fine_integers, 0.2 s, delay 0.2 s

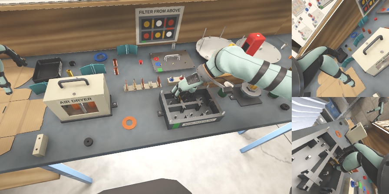R 443 -218 902, 9 6 -99, 1 100 6, 14, tips 13 26 105, 20 52 105, 5 53 105. L 459 260 1076, 0 0 -100, -100 1 0, 81, tips 13 10 103, 18 -89 104, 3 -90 105. Base. Head -10 46. Camera 142 -15 1349, 58 -13 -81, -18 -98 3
44274,-21785,90158,227,30485,908,1402,1307,2593,10451,1998,5235,10539,541,5276,10513,45905,25961,107582,22123,-22292,6,8060,1273,1031,10332,1782,-8904,10426,344,-8953,10525,0,0,0,-1829,8009

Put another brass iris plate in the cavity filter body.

44261,-21848,91314,243,30489,908,1435,1313,2546,10457,1991,5298,10543,538,5330,10514,45908,25968,107580,22117,-22286,-3,8060,1273,1031,10332,1782,-8904,10426,344,-8953,10525,2,1,0,-1827,8010
